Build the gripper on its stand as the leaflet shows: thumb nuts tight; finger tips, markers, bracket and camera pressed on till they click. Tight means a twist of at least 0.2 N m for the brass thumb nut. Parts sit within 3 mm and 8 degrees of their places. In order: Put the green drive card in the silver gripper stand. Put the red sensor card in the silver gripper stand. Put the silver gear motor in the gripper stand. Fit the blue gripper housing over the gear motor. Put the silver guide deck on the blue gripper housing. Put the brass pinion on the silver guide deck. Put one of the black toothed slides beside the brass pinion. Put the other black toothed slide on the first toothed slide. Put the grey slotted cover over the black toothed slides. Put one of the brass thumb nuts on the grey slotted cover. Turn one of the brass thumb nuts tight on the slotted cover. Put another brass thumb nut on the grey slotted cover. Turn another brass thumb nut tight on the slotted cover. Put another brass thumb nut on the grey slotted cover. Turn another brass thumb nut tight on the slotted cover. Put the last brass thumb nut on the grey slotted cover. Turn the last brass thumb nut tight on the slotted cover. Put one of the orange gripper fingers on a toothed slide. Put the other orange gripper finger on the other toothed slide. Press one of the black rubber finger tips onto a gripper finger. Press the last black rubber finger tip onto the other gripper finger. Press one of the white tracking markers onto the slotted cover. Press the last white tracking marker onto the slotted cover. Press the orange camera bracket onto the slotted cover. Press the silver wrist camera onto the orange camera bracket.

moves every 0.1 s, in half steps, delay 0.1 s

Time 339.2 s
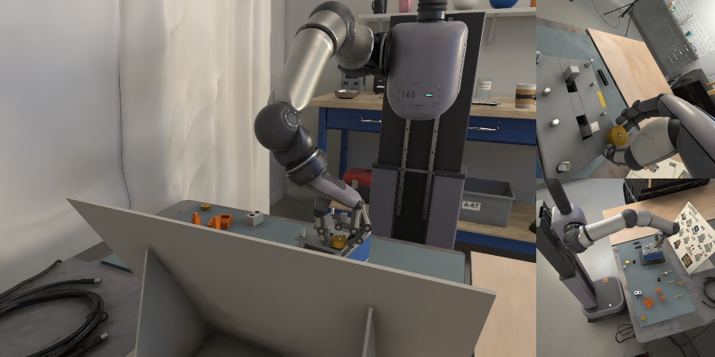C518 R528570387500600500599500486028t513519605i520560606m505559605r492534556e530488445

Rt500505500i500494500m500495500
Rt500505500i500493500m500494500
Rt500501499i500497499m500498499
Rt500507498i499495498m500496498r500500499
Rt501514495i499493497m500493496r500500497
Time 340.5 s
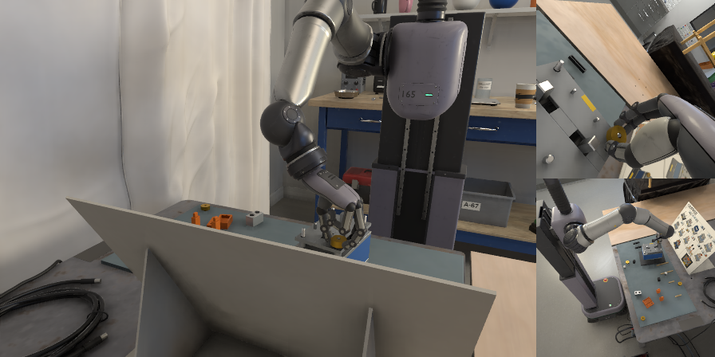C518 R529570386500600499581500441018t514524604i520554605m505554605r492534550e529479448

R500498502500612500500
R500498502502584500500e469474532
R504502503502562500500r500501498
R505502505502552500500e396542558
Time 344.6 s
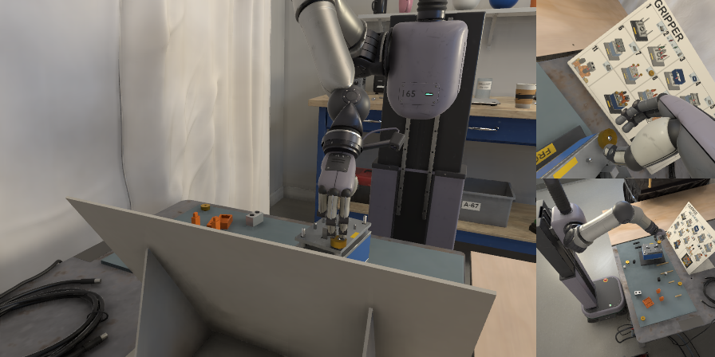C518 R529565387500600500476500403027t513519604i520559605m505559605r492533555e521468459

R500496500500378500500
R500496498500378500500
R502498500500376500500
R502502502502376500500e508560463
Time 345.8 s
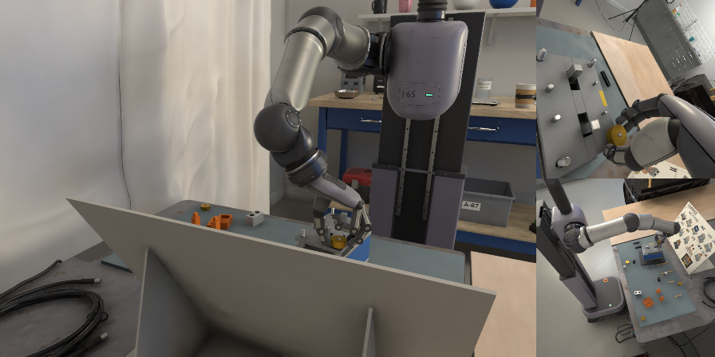C518 R528570386499600499600500491027t513519604i520559605m505559605r492533555e525490447

R502498500
hold
Rt500504500i500495500m500495500
hold
hold
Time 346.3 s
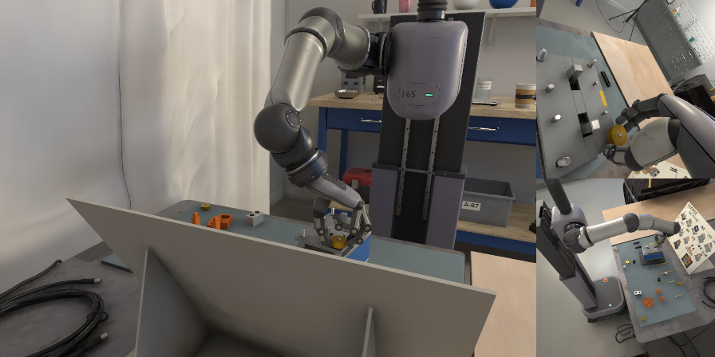C518 R528570386499600500600500491026t513520604i520559605m505559605r492533555e525491447

Rt500501500i500495500m501500500
Rt500503499i499498499m500498499
Rt501510498i499495499m500495498r500501498
Rt501515496i498494498m499492497r500500497
Rt501513496i499494498m500493497
R502498500500506500500t501514496i499493498m500493498r500500498
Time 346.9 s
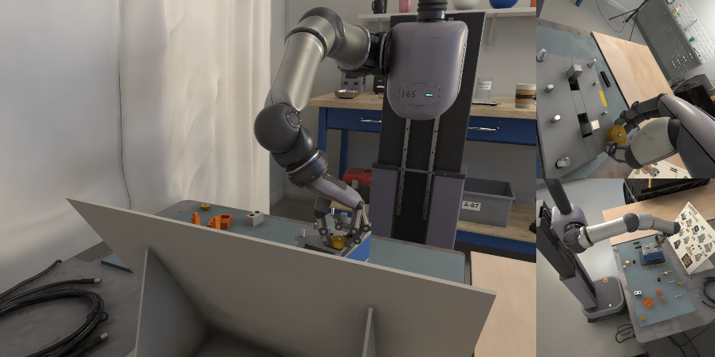C518 R528570386499600500600500491019t513523604i520555605m505555605r492534554e525491447

R502498500500526500500i499492498r500500498
R502498500500554500500r500500498
R502498500500590500500t501513497i499493499r500500498e483424531
R502498500498616500500t501511498i499495499m500494498r500500498
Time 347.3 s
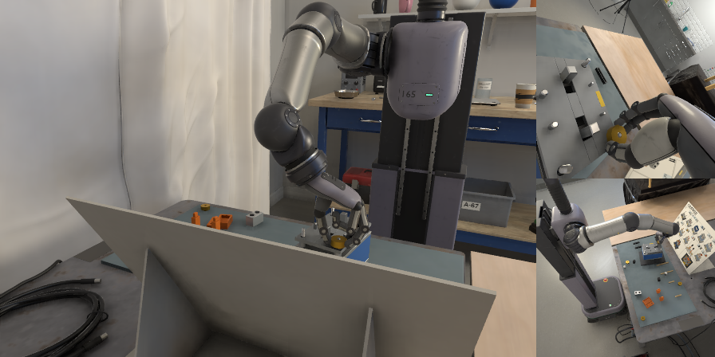C518 R528570387500600500597500478018t513524604i520554605m505555605r492534551e524487448

R502498500498630500500t501512497r500500498
R502498500500634500500t501514496i499494498m499494498r500501498
R500498500500636500500t501516495m499493497
R502500500500636500500t501517494e457492538
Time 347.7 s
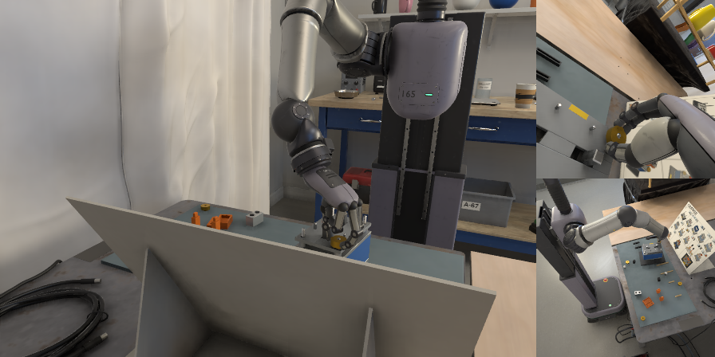C518 R529570386500600499557499418019t513523604i520553605m506554605r492534549e521474455

R502500502500634500500i499494498m500493497r500501499
R500498502502634500500t502517495
R500498500500634500500t503516495m500492497
R500498500500636502500
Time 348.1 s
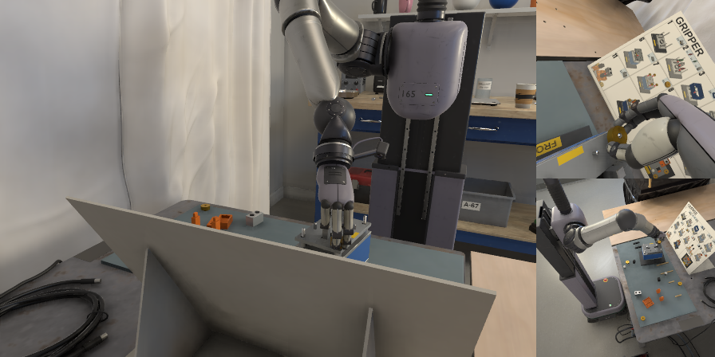C518 R529570387501600500478500402018t512524604i521553605m505555605r492535547e515474460

R502498500500636502500
R502498500500628502500
R502498502500608502500
R504498503500580502500t502510497i499496498m500494498
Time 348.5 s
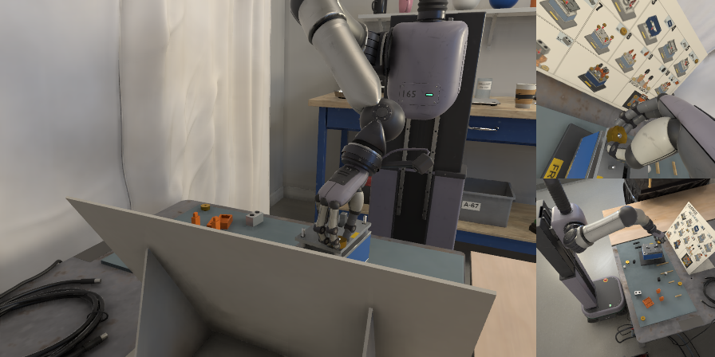C518 R529570386500600500414500449018t512524604i521553605m505555605r492536547e524478451

R504498503500546500500t500502500i500499500m500499500
Rt500499500i500501500m500501500
Rt500497500i500502500m500502500
Rt500497500i500503500m500503500
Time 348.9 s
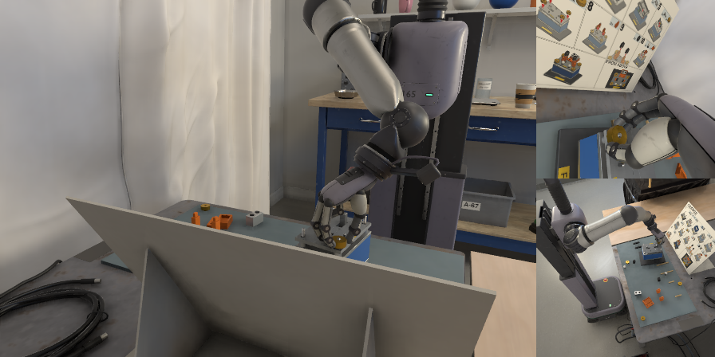C518 R529570386500600499401500483020t512523604i521555605m506556606r492536547e528482447

Rt500497500
Ri500502500
Rt500499500
R500496500500494502500
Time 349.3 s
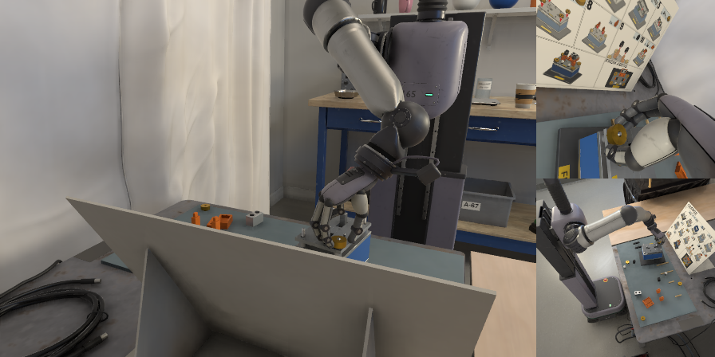C518 R529570386500600500401500483026t512520604i521558605m506559606r492536547e529482447

R500486500500474502500i499501500r500499504
R500478502500448500500t501500500i499501500r500498505
R500470502500416500500r500498506
R500472502500392500500r500499505e439460557
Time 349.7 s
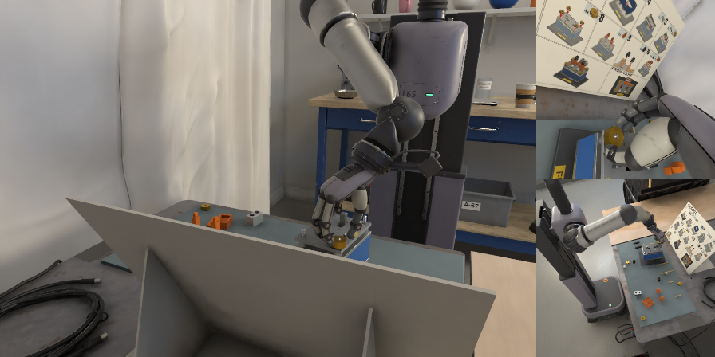C518 R529568386500600500407500464027t512520604i520559605m506559606r492534551e527479449

R502482502502378500500
R502492502502372500500
R502496502500372500500
R501498504500376500500
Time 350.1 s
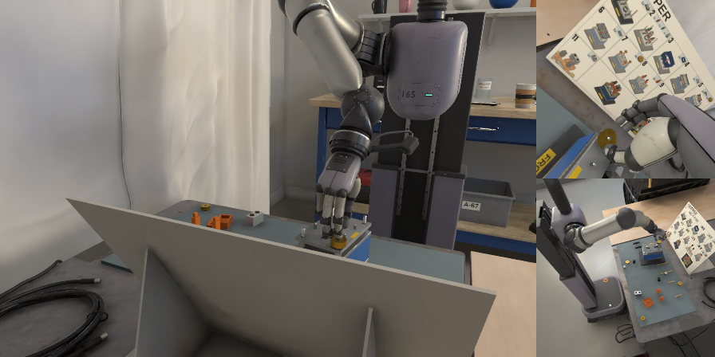C518 R529565386500600500455500411027t513520604i520559605m506559606r492533555e517473459

R504502503500392500500
R500496498498406500500e592450458
R499494494496414499500e599468447
R501500496498404500500
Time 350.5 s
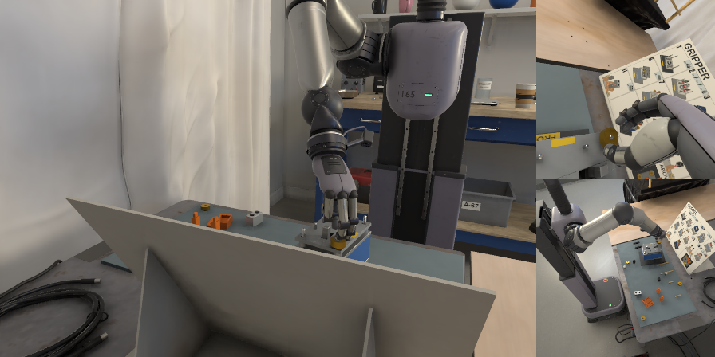C518 R529566386499600499518500402027t513520604i520559605m506559606r492533555e520467459

R502514502502392500500
R501524504502400500500
R501528506502420500500
R504518503502452498500
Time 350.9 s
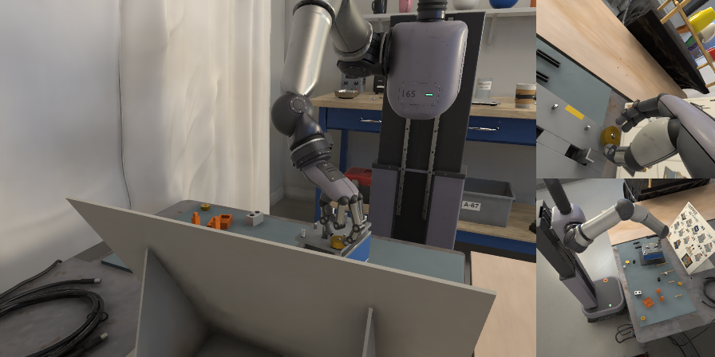C518 R528568386499600499571500429027t513520604i520559605m506559606r492533555e528472451

R504508503
R502500500500492500500
hold
R502498500
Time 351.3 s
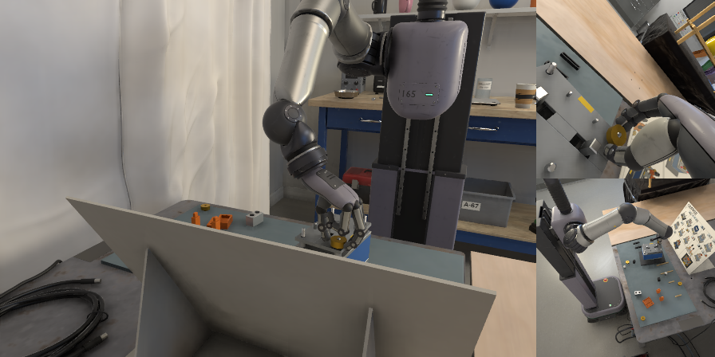C518 R528570387500600500581500441027t513520604i520559605m506559606r492533555e528477449

hold
R502500500
R502500500t500503501i500496500m500495500
Rt500504501i500495500m500494500
R502500502t500504500i500495500
Rt500506500i500495500m500499500
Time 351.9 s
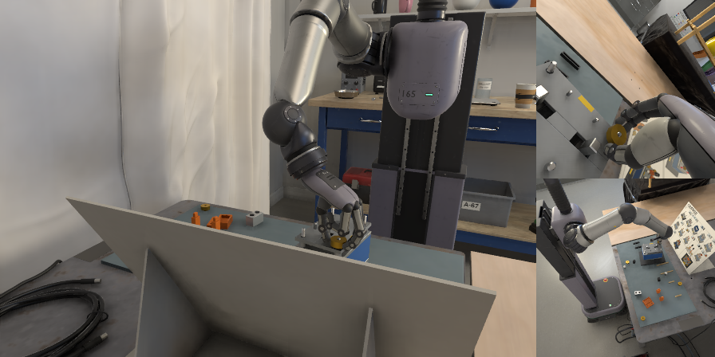C518 R528570386500600500581500441023t513521605i520557605m506556606r492533555e527477449

Rt500505499i500498500m499497499
Rt501511497i499495498m499494497r500501499
Rt502516494i498492497m499490496r500500497
Rt502517494m500490496
R502498500500504500500i499491497m500489496r500500498
R502498500500520500500r500500498
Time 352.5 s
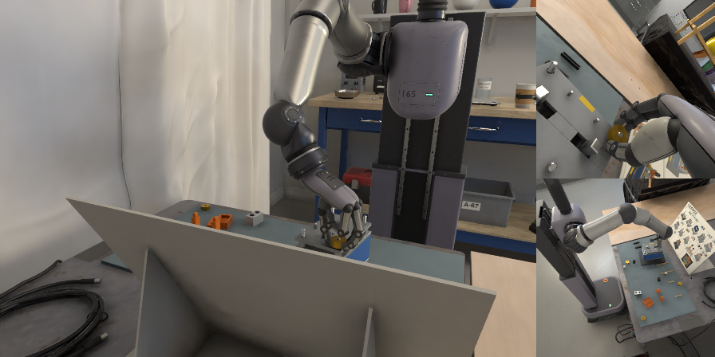C518 R528571387500600500581500441018t513524604i520555605m505555605r492534553e527477449

R502498500500542500500t501516495r500500498e504474509
R502498500500570500500r500500498
R502498500500592500500
R502498500498596500500i498493498r500500498
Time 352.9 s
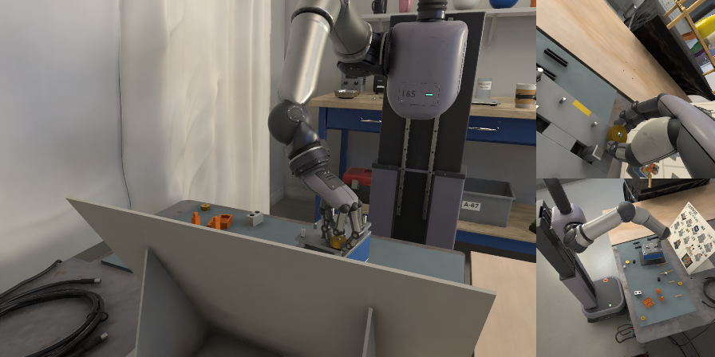C518 R529571386500600500566500425018t513524604i521554605m506555605r492534550e528474451

R502500502500590500500
R503502505502584500500e393542564
R501500504504590501500t503518495m499491497r500501499
R500498502500598500500
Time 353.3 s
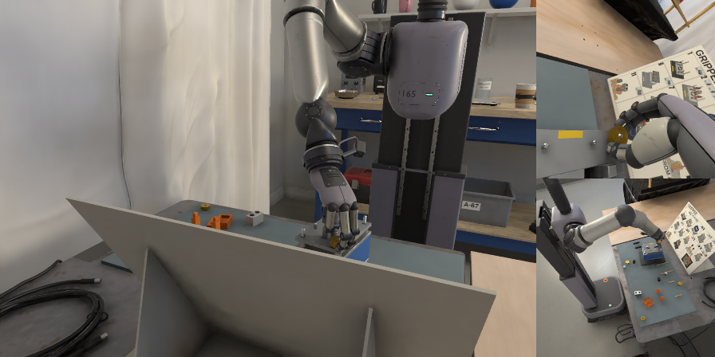C518 R529571386500600499516499401018t510524604i520553605m506555605r492534549e517473459

R498496502498590502500t507517495m499488496e474544505
R500498502498572502500
R500498502498542502500r500501499
hold
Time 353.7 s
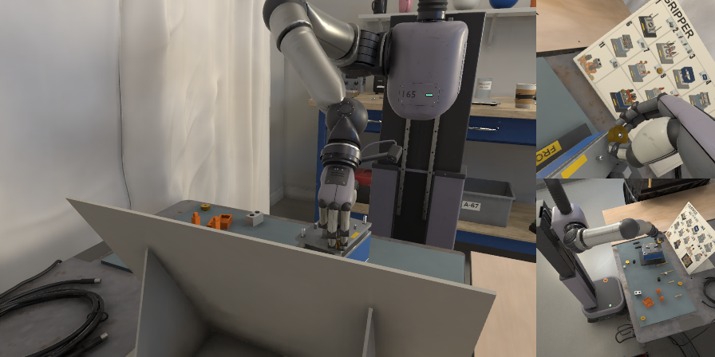C518 R529571386500600500464500407018t510525604i520554605m505556606r492535548e509481462

R500498502500506500500
hold
hold
hold
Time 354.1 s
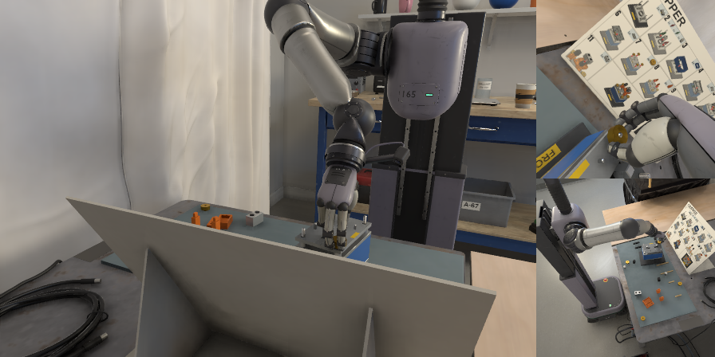C518 R529571386500600500457500410017t510525604i521554605m505555606r492536547e510481461

R500498502500512502500t508520493i498490497m500487494
R502498502500528502500t509530487i497485495m500482492
R502498500500548500500t509531485i497484494m500482491
R502498500500560500500
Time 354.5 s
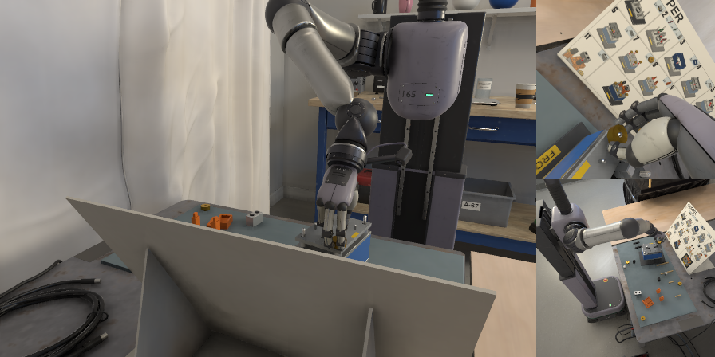C518 R529571387500600500451500413017t511525604i521554605m505555606r492536547e511481460

R502498500500558500500t509531485i496484494
R504498499500546502500m498481491r499501500
R504498499500528502500
R504498501500514500500
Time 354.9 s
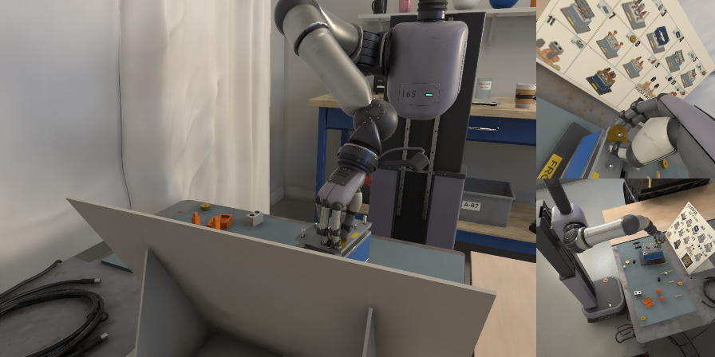C518 R529571386500600500425500433016t509525604i521553605m507555606r492536547e515482456

Rt512532485
hold
hold
R504498499500512500500t513532484m495481490
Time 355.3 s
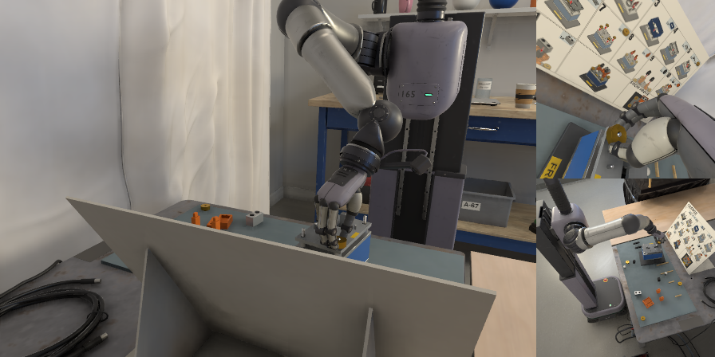C518 R528571387500600500421500439017t509525604i520554605m509554605r491537547e516483455

R504498501500526500500
R504498501500546500500
R504498499498558500500t513532484i498483493m500486493e526522475
R507498495498556500500i498481492m502491495
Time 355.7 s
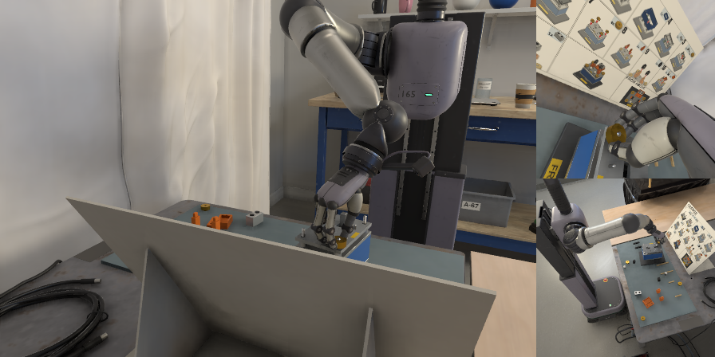C518 R528571387500600500413500450014t510526604i520555605m503549603r491537547e518484453

R506496491500546500500
R506496491500530500500
Rt515530485i494480492
hold
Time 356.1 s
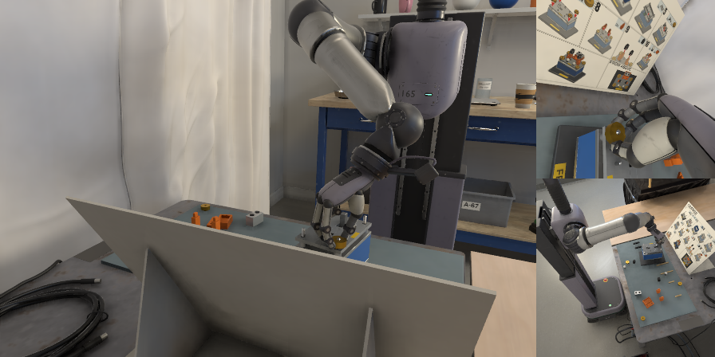C518 R528571387500600500403500477012t508528603i524554605m504549603r491537547e522487450

hold
R504496493498512500500t517530484i494479491m500489495
R504496493498526500500
R504496493498546500500
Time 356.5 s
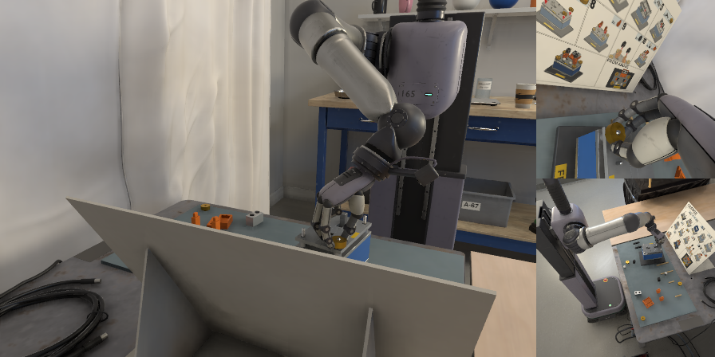C518 R528571387500600500402500481012t508528603i523554605m505549603r491537547e523487449

R504496493500560500500
R504496491500558500500t518530484i494478490m500490495
R502498490500548500500
R502498490498530500500
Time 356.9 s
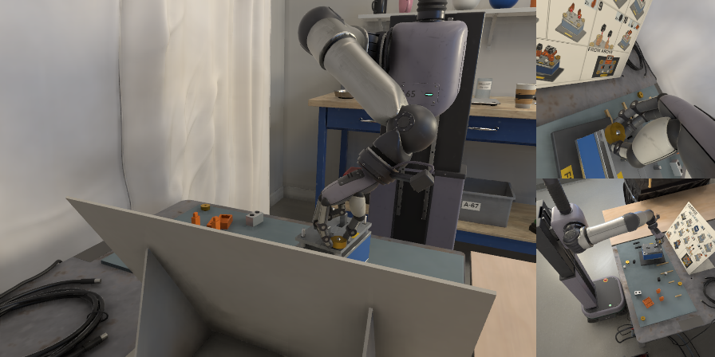C518 R529571387500600501401500511012t508528603i523554605m505549604r491537547e527491446

hold
Ri493478490
hold
hold
